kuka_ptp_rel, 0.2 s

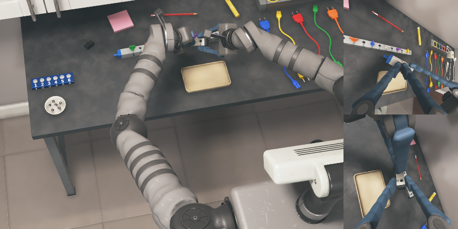R joints 67 13 -76 61 -136 53 -52, 763 21 125, 54 40 -74, 84 -16 53, 24. L joints 68 20 -69 55 -118 60 14, 771 67 132, 41 -47 -78, -7 -87 48, 1. Camera -281 392 1720, 44 -12 -89, -22 -98 2

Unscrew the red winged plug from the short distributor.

R: GRIP(0.0)
L: PTP_REL {A1 -1.08, A2 -0.38, A3 2.76, A4 0.00, A5 -2.19, A6 1.54, A7 21.38}
L: GRIP(0.0)
